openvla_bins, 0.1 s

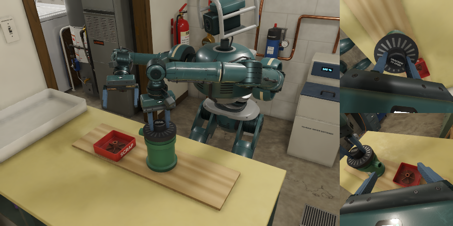R -193 -34 1091, 3 92 -40, -100 4 1, 110. L -37 43 986, 3 86 51, -96 16 -22, 46. Base. Camera 730, -4 -85 -52

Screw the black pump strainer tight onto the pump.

128 128 128 128 128 128 255 128 128 128 128 167 152 85 128 128 128
